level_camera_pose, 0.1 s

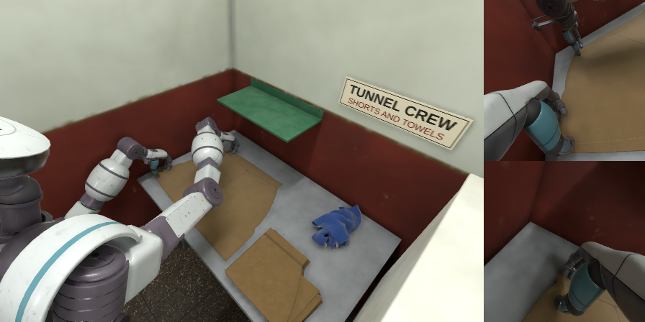R -84 930 1116, 0 100 0, 86 0 51, 46, tips 22 25 153, 30 91 154, 6 92 154. L -417 930 957, 0 100 -1, -55 -1 -84, 48, tips 21 -21 153, 30 -91 154, 6 -88 154. Base. Camera 952, 0 67 74, 100 0 0
R479732529500600500586500551046t500500500i500500500m500500500 L396733489500600499445499416048t500500500i500500500m500500500 B500500500

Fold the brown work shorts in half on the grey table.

R478733529500600500586500551039t500504500i500496500m500497500 L396733490500600499445499416039t500495500i500504500m500505500
